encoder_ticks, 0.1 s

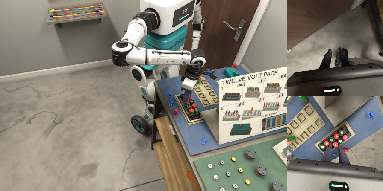R joints 103 66 -101 108 95 -89 29, 429 -333 937, 0 0 -100, 21 -98 0, 25. L joints -1 37 -75 57 -159 22 -87, 110 330 369, 0 0 -100, 57 -82 0, 30. Torso joints 348. Base. Camera 689 -947 1672, -45 50 -74, 74 67 0
3216,2801,897,3278,3128,1039,2383,25,2040,2465,1190,2698,237,2304,1062,30,348,0,0,2048

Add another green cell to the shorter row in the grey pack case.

3256,2740,884,3242,3163,1028,2416,32,2039,2469,1191,2705,235,2307,1064,30,346,0,0,2048
